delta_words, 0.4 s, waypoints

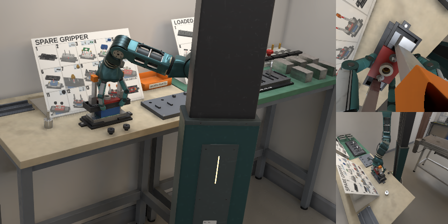R -160 741 1640, 1 100 0, 61 0 -79, 72, tips 0 -47 155, 38 22 155, -36 21 154. Base. Camera 821, 3 42 91, 100 -8 0

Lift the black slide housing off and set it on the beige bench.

R left 1 up 34 away 1 tipaway 0 close 15t500530493i483490496m514491497 B500500500
